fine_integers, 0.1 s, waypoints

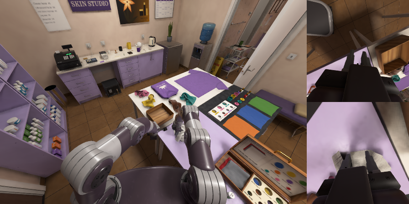R 514 -255 834, 0 0 -100, 100 6 0, 44. L 422 -29 959, 24 0 -97, 97 -4 24, 24. Base. Camera 25 -7 1755, 70 -4 -71, -6 -100 0
51362,-25525,83351,21557,22841,-10,4434,42152,-2920,95919,21303,20574,2643,2394,0,0,0

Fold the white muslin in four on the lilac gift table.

51260,-25488,82226,21519,22806,53,4434,42108,-2912,95824,21304,20576,2644,2394,-20,10,8
